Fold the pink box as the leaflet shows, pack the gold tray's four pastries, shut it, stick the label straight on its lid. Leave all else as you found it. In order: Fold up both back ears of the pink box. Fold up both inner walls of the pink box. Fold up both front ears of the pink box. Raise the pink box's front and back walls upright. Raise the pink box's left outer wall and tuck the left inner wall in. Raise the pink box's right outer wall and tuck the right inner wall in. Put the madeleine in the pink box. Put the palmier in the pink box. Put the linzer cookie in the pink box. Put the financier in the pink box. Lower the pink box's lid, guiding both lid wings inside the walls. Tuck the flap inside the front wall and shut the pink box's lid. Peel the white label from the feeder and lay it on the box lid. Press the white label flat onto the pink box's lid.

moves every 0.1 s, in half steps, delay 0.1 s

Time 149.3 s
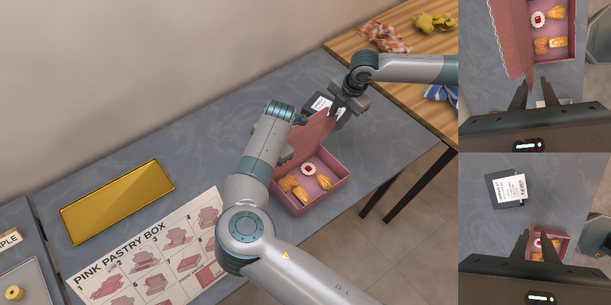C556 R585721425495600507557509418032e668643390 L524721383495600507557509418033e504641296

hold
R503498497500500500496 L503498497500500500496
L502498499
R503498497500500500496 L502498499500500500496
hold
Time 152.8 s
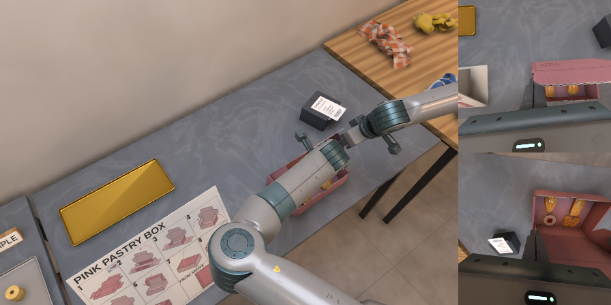C556 R586727406477591535414498449001e684649393 L542727375476591535578497563001e501651291

R520550471552500538500 L520550471554500537500e518592496
R515548476548498533500 L513546476548500533500e524588500
R513542481543498527500 L511542480541502532500e526580504
R511532486535496519500 L507532486531502525500e524564505
R508524490528496514500 L506524489522502521500
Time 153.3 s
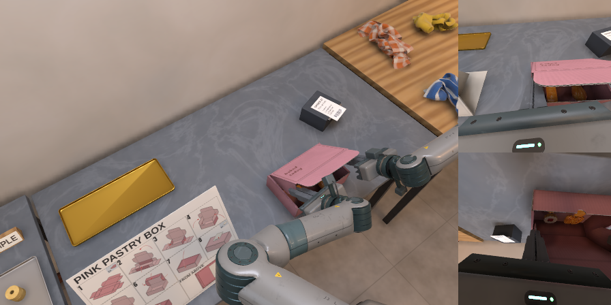C556 R589737401457565562415494447001e693668390 L545737370457565562579494561001e504667289

R506514493 L503512492513502514500
L502506495
R503502497
hold
hold
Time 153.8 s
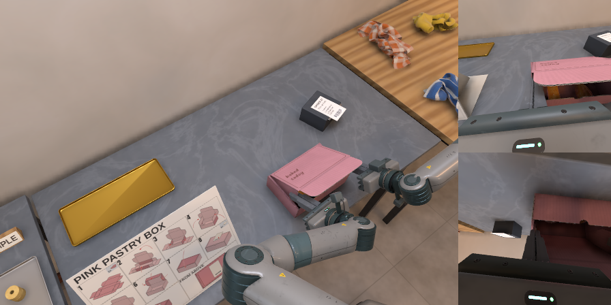C556 R590740400452554569416496445001e694675388 L546740369453555569581496559001e506673290

R502498499502500499525
R501496497501498497500
R508490490503498497500e497488503
R516480477503496497500
R527468463503496497500
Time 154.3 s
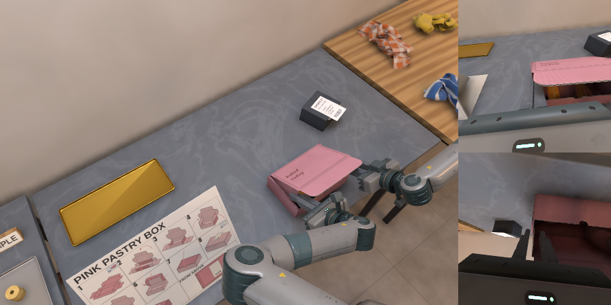C556 R591740399453555569417497445026e694675388 L546740369453555569581496559001e506673290

R536460453503496497500
R542462461503498497500e522484505
R548470480e533482505
R557484509e555478506
R566488529497500499474e572468505
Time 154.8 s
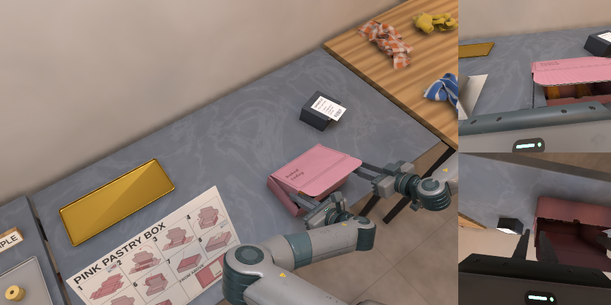C556 R598734393452554569418500443026e698672389 L546740369453555569581496559001e506673290

R560468521487500491500
R546436499474500481500
R532406473462500473500
R521392455456500470500e495362522
R500396441456500471500e464368518
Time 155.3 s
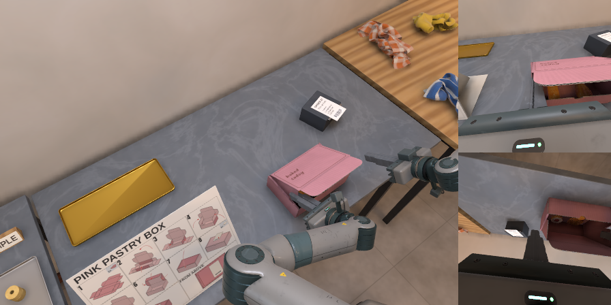C556 R608724395458567561418500443000e708660392 L546740369453555569581496559001e506673290

R475410430462500473500
R440438422470500478500
R415464420480500485500
R398484421487500491500e357484494
R394498425490500493500e358496487
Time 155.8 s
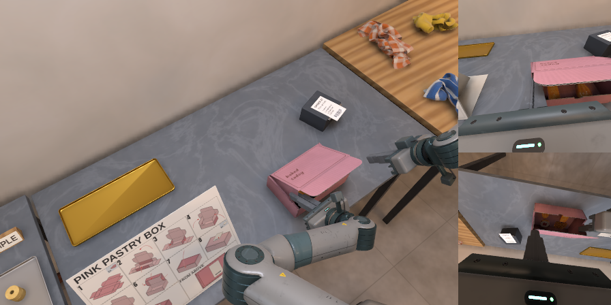C556 R600711382470584545418500443000e695641394 L546740369452555569581496559001e506673290

R401508437e374506482
R418518454e400518482
R443528475497500499500e437526487
R466530493e468522492
R487528501504500505500
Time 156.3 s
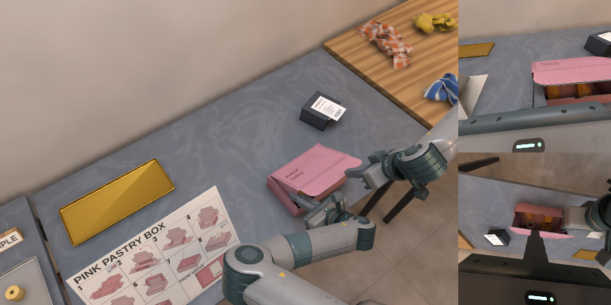C556 R583714372472587542417501443000e671642391 L546740369452555569581496559001e506673290

R497520499510500507500
R503512497510500507500
hold
hold
hold
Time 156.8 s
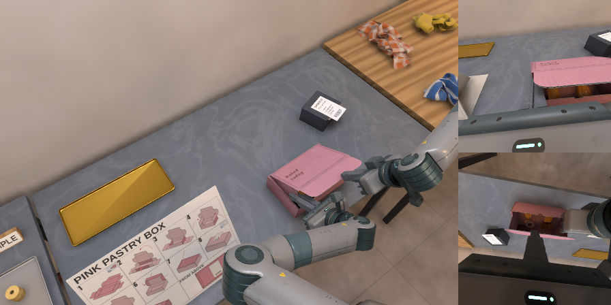C556 R582717372470584545418501443000e669645391 L546740369452555569580496559001e506673290

hold
L500498500501502502525
L499496498
L504488489500504504500
L513480476498504505500
L526468460
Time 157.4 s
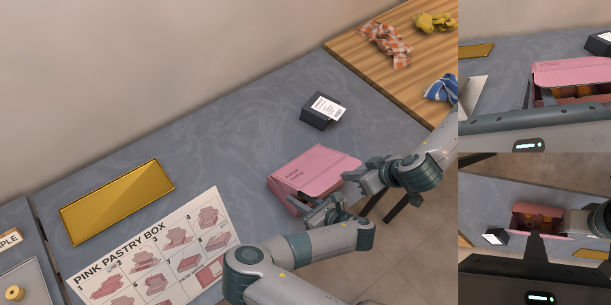C556 R582717372470584545418500443000e669645391 L546740368452554569581497558026e506673290

L532462448497504503500e500492504
L522464446497502503500
L502472451
L471484451
L444490455499502498500e450472433
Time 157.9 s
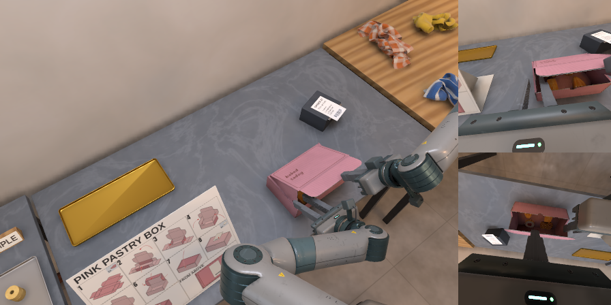C556 R582717372469584545418500443000e669645391 L550734360453554569583500557026e505671289

L431482478492518488500
L430466510487534477500e408408359
L440452536481550467500e411404336
L447446548481556463500e428414340
L464448562480560461540e452420384
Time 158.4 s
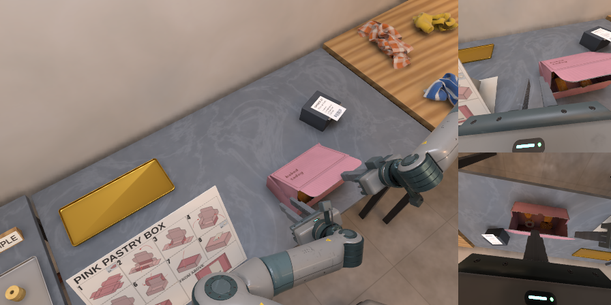C556 R582717372470584545418500443000e670645391 L538731358467562571589495545026e491660269

L492460580482560464540
L519472595482558469540e503412536
L531482598485550476540e517406580
Re500502500 L532488586487542482539e528410597
L531492574489534485500
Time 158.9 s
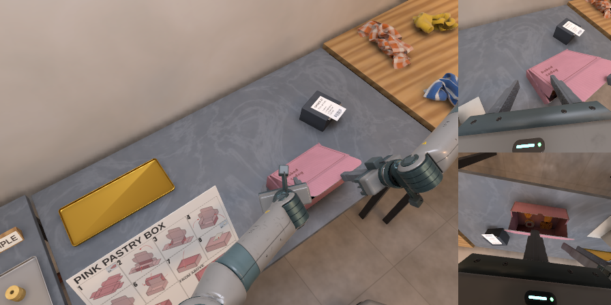C556 R582717372470584545418501443000e670645391 L536725372510575565597478510100e487644261

L527496565491530489500e535456587
Re500502500 L527498565491530489500e533496577
Re500500500 L531502569489532490500e531550569
L540504574488536488500e536586569
L545504574487538486500e546598582
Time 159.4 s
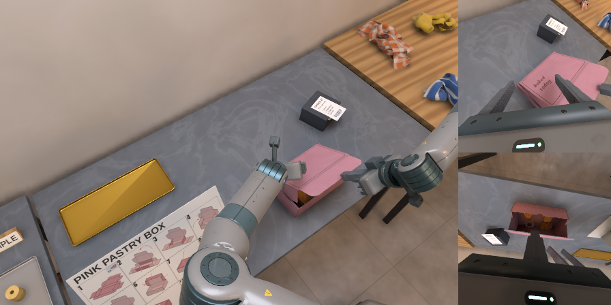C556 R582717372470584545418501443000e669645391 L540725386530578555595470491109e493636277

L561516578487536477500e563598596
L581530582489528470500e581604606
L594542572491514467500
L593550555494500468500
L571550527498492477500
